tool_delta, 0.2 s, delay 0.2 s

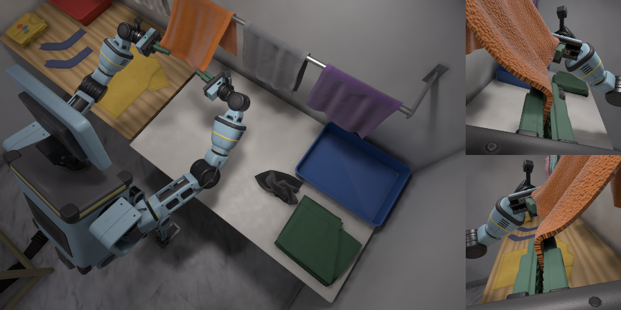R -169 866 675, -73 0 68, 68 1 73, 4. L -310 866 787, 86 0 -51, -51 -1 -86, 4. Base. Camera 1267, -4 94 35, 100 5 0

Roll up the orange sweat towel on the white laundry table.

R514473496511500500502 L514528496488500500502
